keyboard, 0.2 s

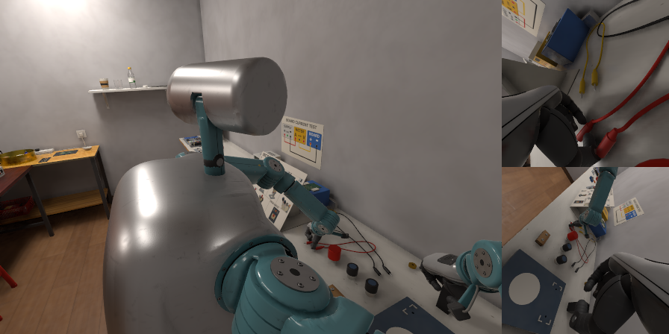R 397 454 378, 34 94 5, -13 0 99, 8, tips 17 30 107, 18 63 108, 6 44 74. L 234 700 859, -21 98 4, 3 5 -100, 8, tips 17 -30 107, 18 -64 108, 6 -43 74. Base. Camera 698, -1 36 93, 100 4 0

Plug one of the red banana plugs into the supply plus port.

R> x1 L> x7 thumb 0 -2 0 index 1 2 0
